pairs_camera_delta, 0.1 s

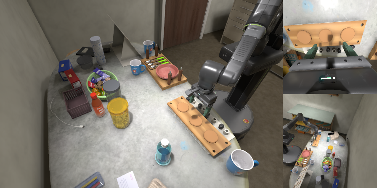R 281 64 769, 5 68 74, -50 -62 60, 86. Base. Camera 748, -5 -68 -73

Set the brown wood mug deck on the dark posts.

position x=+3 y=+30 z=+4 rotation rx=-0.3 ry=+0.8 rz=+0.9 | base forward=+0 left=+0 turn_left=+0.0
